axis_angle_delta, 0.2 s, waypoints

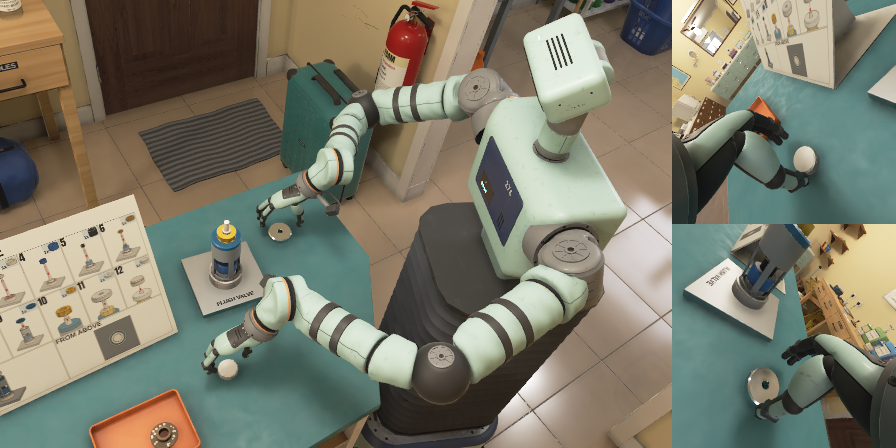R 494 -123 49, 0 0 -100, 100 -10 0, 68, tips 12 -1 104, 18 80 105, 4 80 105. L 626 206 49, 0 0 -100, -95 -30 0, 52, tips 13 -7 104, 17 -71 106, 4 -71 105. Base. Camera 667 738 1105, -21 -61 -76, -98 16 15

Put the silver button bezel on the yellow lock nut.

right position: 0.0 0.0 -0.2; index: 0.0 0.0 0.0; middle: 0.0 0.0 0.0
left gripper: 5.1; thumb: 0.0 0.0 0.0; index: 0.0 0.0 0.0; middle: 0.0 0.0 0.0
